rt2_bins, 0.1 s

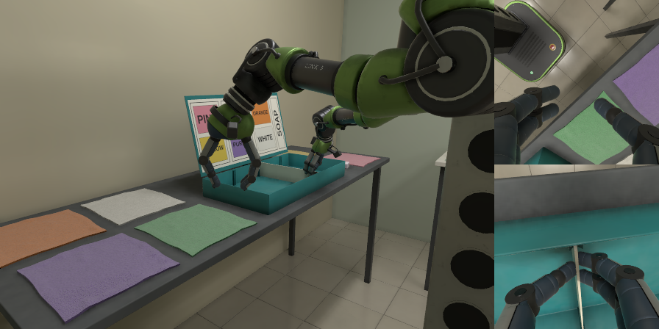R 461 -446 65, 33 12 -93, -2 99 12, 0, tips 0 -7 144, 12 6 146, -12 7 146. L 296 215 211, 3 0 -100, 79 61 2, 40, tips 0 29 146, 12 -28 146, -12 -28 146. Base. Camera -133 701 399, 60 -76 -23, -78 -62 0

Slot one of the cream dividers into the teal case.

0 128 128 127 128 128 128 255 128 128 128 128 128 128 128 128 128 128 128 128 128 128 128 174 128 128 128 128 128 128 128 128 128 128 128 128
